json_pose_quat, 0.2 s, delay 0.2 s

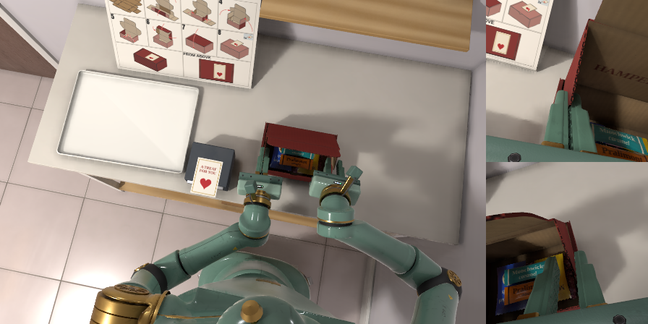R 470 -108 944, 76 0 -66, -2 -100 -2, 18. L 472 72 908, 98 6 -20, 7 -100 3, 1. Base. Camera 217 68 1923, 21 5 -98, 21 -98 -1
{"right": {"position": [0.470, -0.108, 0.944], "rotation": [0.004, -0.910, 0.011, -0.415], "gripper": 0.018}, "left": {"position": [0.472, 0.072, 0.908], "rotation": [0.011, -0.773, -0.036, -0.633], "gripper": 0.001}, "base": [0.000, 0.000, 0.000]}

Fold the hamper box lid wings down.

{"right": {"position": [0.448, -0.116, 0.966], "rotation": [-0.013, -0.924, -0.035, -0.381]}, "left": {"position": [0.471, 0.072, 0.907], "gripper": 0.000}}
